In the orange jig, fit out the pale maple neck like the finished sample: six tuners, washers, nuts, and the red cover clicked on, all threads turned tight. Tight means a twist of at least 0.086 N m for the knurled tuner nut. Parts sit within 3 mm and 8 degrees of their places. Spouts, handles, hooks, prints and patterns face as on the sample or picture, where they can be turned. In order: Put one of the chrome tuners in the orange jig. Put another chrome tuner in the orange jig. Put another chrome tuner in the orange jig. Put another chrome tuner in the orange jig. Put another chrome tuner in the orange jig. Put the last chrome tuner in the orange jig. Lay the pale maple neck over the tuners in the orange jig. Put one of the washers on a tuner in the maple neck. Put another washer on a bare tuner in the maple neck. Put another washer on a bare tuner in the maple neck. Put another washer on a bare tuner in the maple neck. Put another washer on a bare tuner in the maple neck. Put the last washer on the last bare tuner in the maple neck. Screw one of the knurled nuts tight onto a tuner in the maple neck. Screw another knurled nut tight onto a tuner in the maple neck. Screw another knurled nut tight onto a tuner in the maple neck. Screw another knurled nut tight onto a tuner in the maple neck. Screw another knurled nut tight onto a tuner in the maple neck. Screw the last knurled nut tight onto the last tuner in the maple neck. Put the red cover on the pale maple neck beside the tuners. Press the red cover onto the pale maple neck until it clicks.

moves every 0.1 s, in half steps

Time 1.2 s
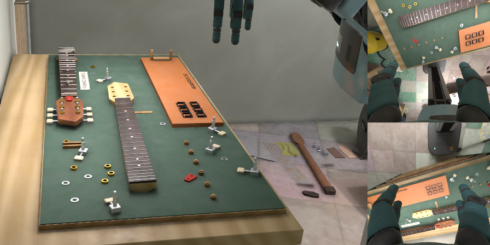C523 R540572593500600500492500400112t519434631i519566631m481566631r481434631e598508643 L523561516500600500508500600112t519566631i519434631m481434631r481566631e551521446

R502498498 L502500498
R502498502
R500498512500504502500
R496494532499510506500
R491492555496518507500e534518523
R490492582494526511500e549530532
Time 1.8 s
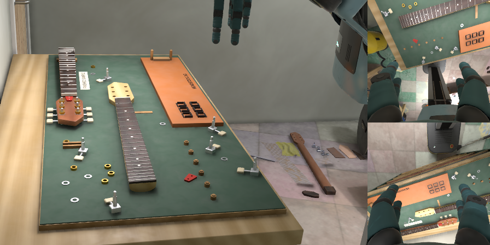C523 R539571598498600499487499401112t519434631i519566631m481566631r481434631e600510646 L523561516500600500508500600112t519566631i519434631m481434631r481566631e551521446

R490496600492532511500e557544542
R493506613487536512500e563562550
R499520618483538511500e561580551
R502540611480536508500
R502560592479530504500e539614549
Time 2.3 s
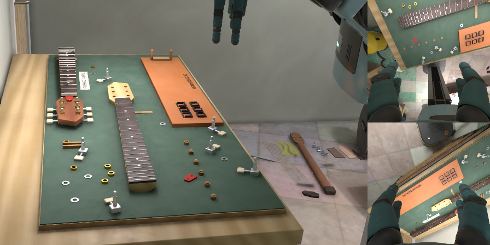C523 R537573620489599489464486408112t519434631i519566631m481566631r481434631e613525656 L523561516500600500508500600112t519566631i519434631m481434631r481566631e551521446

R497582563478522500500e516628544
R488598528478510496500e489630534
R478606489481498494500e462628527
R469606453485486493500e434624513 Le500500502
R463598423493476493500e410610502
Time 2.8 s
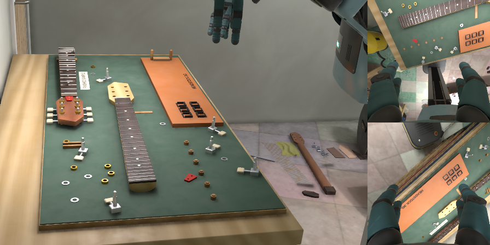C523 R534593626491596474457472414112t519434631i519566631m481566631r481434631e611551663 L523561516500600500508500600112t519566631i519434631m481434631r481566631e551521446

R456586403502468492500e392590488
R456570395511462494500e384562479
R462556396519460498500e382536468
R466544407526460501500e389514463
R473532421528462504500e402500462
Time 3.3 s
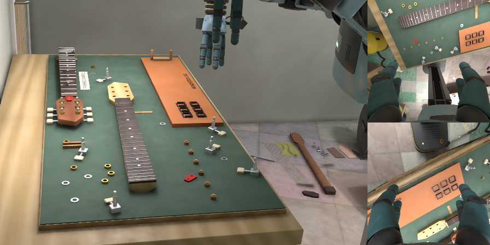C523 R525608606501598480480480404112t519434631i519566631m481566631r481434631e588564658 L522561516500600500508500600112t519566631i519434631m481434631r481566631e551521446

R478522438530466504500e414490462
R483514454527472506500e429482465
R486508469524480505500e450480476
R491506482516486503500e465484481
R496502491
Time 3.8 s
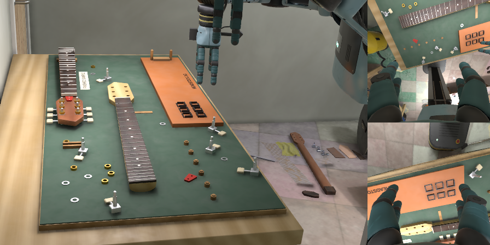C523 R521612597500600499500499400112t519434631i519566631m481566631r481434631e574561652 L523562516500600500508500600112t519566631i519434631m481434631r481566631e551521446

hold
hold
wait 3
R504498499
hold
hold
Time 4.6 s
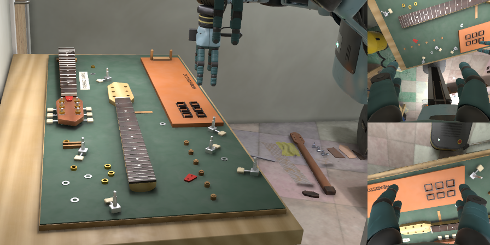C523 R521612597500600500501500400112t519434631i519566631m481566631r481434631e574560652 L523561516500600500508500600112t519566631i519434631m481434631r481566631e551521446

R502498498
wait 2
L502512482500496500500t500492500i500508500m500508500r500492500
L501528465500490500500t500488500i500512500m500512500r500488500
L498548440500482500500t500489500i500511500m500511500r500488500
L497564424500476500500t500489500i500511500m500511500r500489500
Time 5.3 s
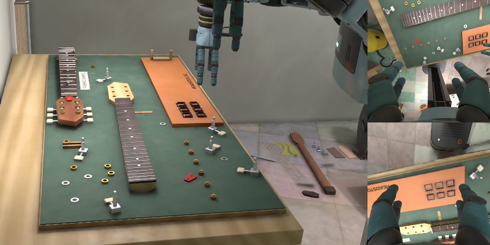C523 R521612597500600500501500400112t519434631i519566631m481566631r481434631e574560652 L522565512500600500503500600095t519555631i519444631m481444631r481556631e552523442

L494576407500472500500t500489500i500511500m500511500r500489500
L496586399500470500500t500489500i500511500m500511500r500489500
L495588395500470500500t500489500i500511500m500511500r500489500
L495592393500468500500t500489500i500511500m500511500r500489500
L495592393498468500500t500489500i500511500m500511500r500489500e556554436
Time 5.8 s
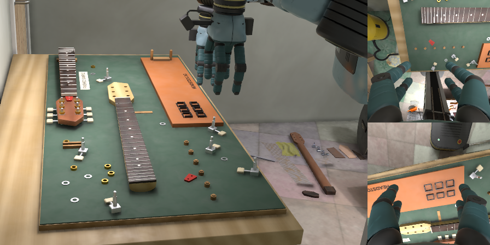C523 R521612596500600500501500400112t519434631i519566631m481566631r481434631e574560652 L521583491500600501482499598062t519538631i519460632m481460632r481540631e560535426

L495592393498468502500t500488500i500511500m500511500r500489500
L495590395498468502500t500488500i500512500m500512500r500488500
L494588397498468502500t500487500i500512500m500512500r500488500
L495582403498470500500t500494499i500513499m500513499r500487499
L496574411498474500500t500494499i500506499m500506499r500494499
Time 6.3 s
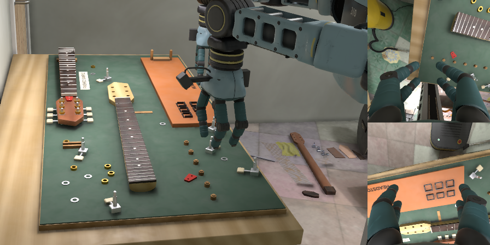C523 R521612596500600500501500400112t519434631i519566631m481566631r481434631e574560652 L519602469500600500459500591028t519520631i519477632m481477632r481523631e573546415

L496562428498478500500t500496500i500506500m500506500r500494500
L497548444498484502500t500498500i500503499m500503499r500497499
L499528467500490502500t500495498i500509497m500509497r500491497
Lt500498499i500503499m500503499r500497499
Lt500495499i500507498m500507498r500493498
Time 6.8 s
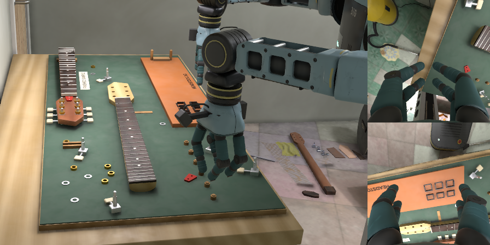C523 R521612596500600500501500400112t519434631i519566631m481566631r481434631e573560652 L518612458500600500449500586013t519515630i519485629m481485629r481515629e579551412

Lt500501501i500500501m500500501r500500501
Lt500497499i500506498m500506498r500494498
Lt500503501i500496502m500496502r500504502
Lt500503501
hold
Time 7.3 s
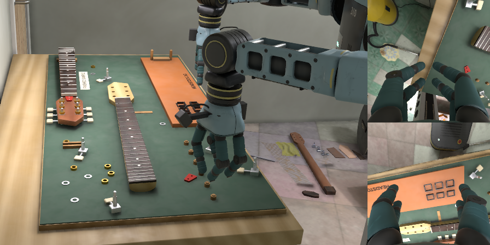C523 R521612596500600500501500400112t519434631i519566631m481566631r481434631e573560652 L518612458500600500449500586015t519516631i519485631m481485631r481515631e580551412

L504498503i500498501m500498501
hold
hold
L502498500
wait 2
B501497499
B504487498
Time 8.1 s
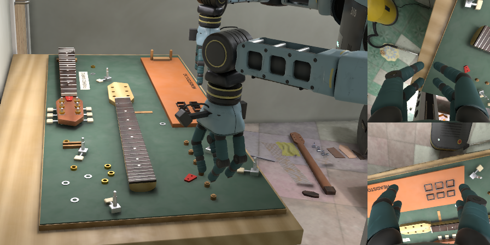C523 R521611597500600500501500400112t519434631i519566631m481566631r481434631e573560652 L518612459500600501450499586017t519516631i519483631m481483631r481516631e579551412

B508474495
B512460492
B515449490
B517442489
B518440489
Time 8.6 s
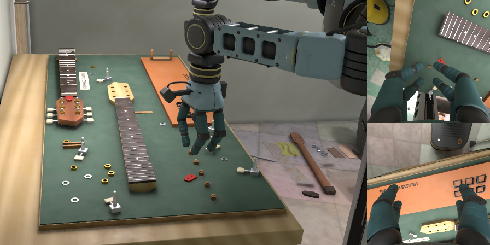C523 R517612625501600500498500400112t519434631i519566631m481566631r481434631e573560675 L511611488500600500452500588017t519516631i519483631m481483631r481516631e571551435

B518442489
B516447490
B513455491
B510466493
B506479496
